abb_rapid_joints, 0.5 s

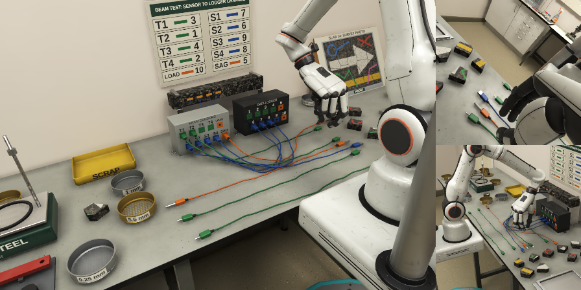R joints 9 18 109 -48 105 130, 432 -139 103, 1 -4 -100, -97 -26 0, 20, tips 21 46 176, 34 87 178, 9 87 178, -14 57 94, -30 56 84. Torso joints 468. Base. Camera -234 552 539, 80 -34 -49, -44 -90 -9
MoveAbsJ [8.6,18.1,109.4,-48.5,104.5,129.9], vmax, fine, tool0;
g_MoveTo 19.6;
Set_thumb [21.3,46.1,176.5];
Set_index [33.5,86.6,178.0];
Set_middle [8.9,87.4,178.4];
Set_ring [-14.2,57.0,93.6];
Set_little [-30.0,55.7,84.4];
Set_torso [468.4];
Set_base [0.0,0.0,0.0];

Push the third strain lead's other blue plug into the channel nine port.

MoveAbsJ [16.8,18.5,113.9,-40.5,100.7,140.4], vmax, fine, tool0;
Set_thumb [21.1,45.6,176.6];
Set_middle [8.9,87.3,178.7];
Set_ring [-14.3,57.4,93.3];
Set_little [-30.4,55.7,84.6];
Set_base [0.1,0.1,0.0];
